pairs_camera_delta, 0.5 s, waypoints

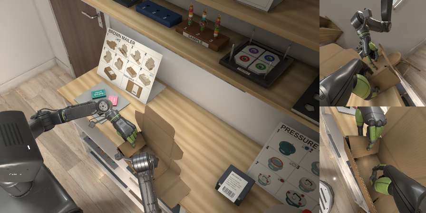R -66 295 1139, -6 78 62, 25 -59 77, 0, tips 33 78 95, 29 112 121, 5 41 64, -10 38 59, -22 37 54. L -138 181 1208, 32 76 56, -65 -25 72, 23, tips 14 -20 124, 15 -70 125, 6 -46 66, -10 -40 62, -22 -39 56. Base. Camera 1876, 0 -66 -75

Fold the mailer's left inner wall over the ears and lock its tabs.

R: position x=-1 y=+8 z=+5 rotation rx=-2.7 ry=-0.9 rz=-0.5 thumb thumb_x=+0 thumb_y=+0 thumb_z=+0 index index_x=+1 index_y=-7 index_z=+3 middle middle_x=+0 middle_y=+0 middle_z=+0 ring ring_x=+0 ring_y=+0 ring_z=+0 little little_x=+0 little_y=+0 little_z=+0 | L: position x=+0 y=+15 z=+15 rotation rx=-0.6 ry=-0.6 rz=+0.7 grip=-14 thumb thumb_x=+1 thumb_y=-8 thumb_z=-1 index index_x=+0 index_y=+3 index_z=+0 middle middle_x=+0 middle_y=+1 middle_z=+1 ring ring_x=+0 ring_y=-1 ring_z=-3 little little_x=+1 little_y=-1 little_z=-3 | base forward=-1 left=+0 turn_left=+0.0
